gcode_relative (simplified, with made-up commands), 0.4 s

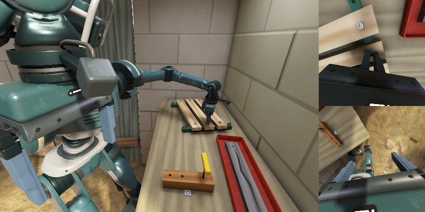R 320 -252 1160, 0 0 -100, 0 -100 0, 110. L 437 452 880, 0 1 -100, -1 -100 -1, 12. Base. Camera 497 -359 1322, -38 83 -41, 91 42 0

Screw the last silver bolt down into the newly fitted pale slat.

T2 G91 G1 X0.0 Y0.0 Z0.0 A0.0 B0.0 C-0.2 S21.6
